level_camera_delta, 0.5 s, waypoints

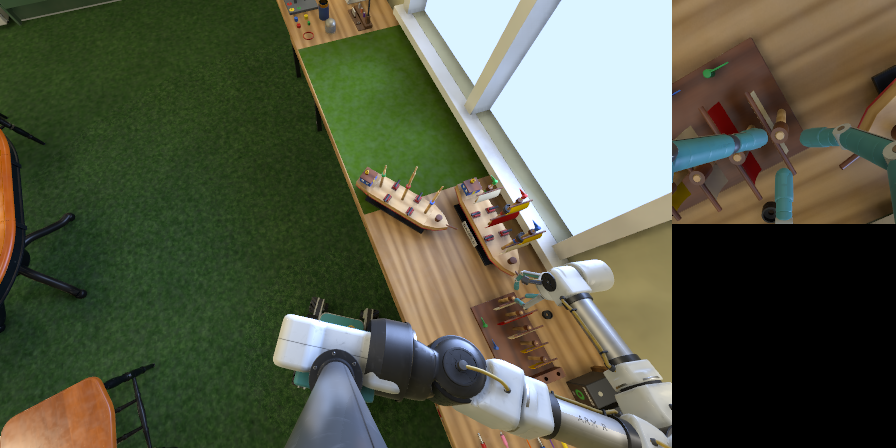R 616 1034 147, 0 100 -1, 64 1 76, 32, tips 0 -22 200, 19 11 200, -19 11 199. Base. Camera 1191, -1 93 36, 100 1 0

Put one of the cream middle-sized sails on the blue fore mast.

R502549495501503500501t500500500i500500500m500501501 B500500500
